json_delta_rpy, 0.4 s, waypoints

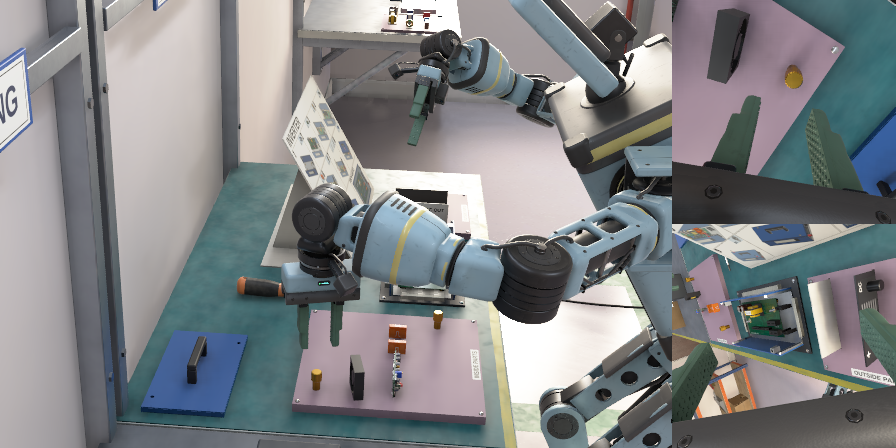R 461 -304 178, 24 72 -65, 0 -67 -74, 110. L 592 428 81, 0 1 -100, 96 28 0, 36. Base. Camera 482 1750 877, 6 -91 -41, -100 -8 3

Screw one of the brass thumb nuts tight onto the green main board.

{"right": {"position": {"x": 0.0, "y": -0.1, "z": 0.0}}, "left": {"position": {"x": 3.1, "y": 8.0, "z": -3.9}, "rotation": {"roll": 0.0, "pitch": 0.1, "yaw": 1.8}}, "base": {"forward": -0.1, "left": -0.1, "turn_left": 0.0}}
